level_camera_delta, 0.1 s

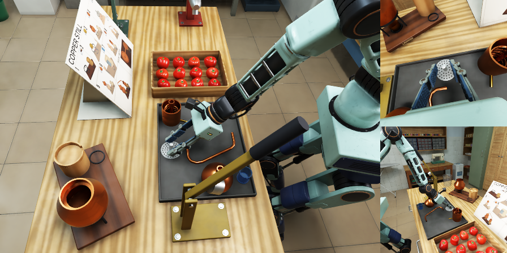R -10 735 450, -65 76 -11, -17 0 99, 40. Base. Camera 1597, 5 81 58, 100 -6 0

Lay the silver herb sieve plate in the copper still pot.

R501500501500500500460 B500500500
